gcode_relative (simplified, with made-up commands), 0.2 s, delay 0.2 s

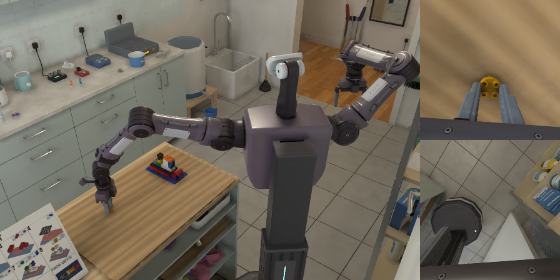R 421 -378 336, 0 0 -100, 0 -100 0, 110. L 130 716 34, 0 0 -100, 99 -17 0, 25. Base. Camera -1191 321 1270, 82 -3 -56, -5 -100 -2

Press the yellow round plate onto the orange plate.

T1 G91 G1 X-0.1 Y-0.5 Z-0.1
T2 G91 G1 X33.9 Y-33.9 Z14.5 A0.1 B0.0 C-4.0 S0.3
